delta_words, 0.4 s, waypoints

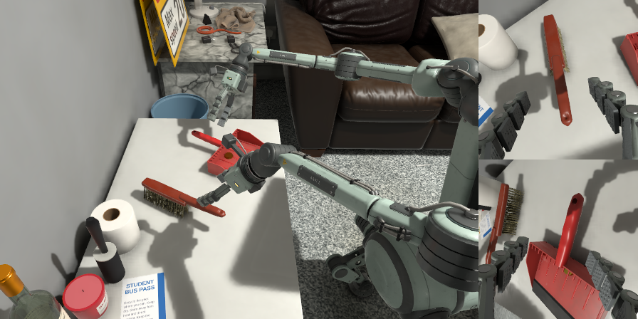R -70 673 959, -39 71 -59, 28 70 65, 80. L -62 630 598, -58 75 33, 50 -1 87, 80. Camera 782, 0 66 75, 100 0 0

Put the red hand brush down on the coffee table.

R up 11 tipaway 0 close 1 L right 1 up 11 tipaway 0
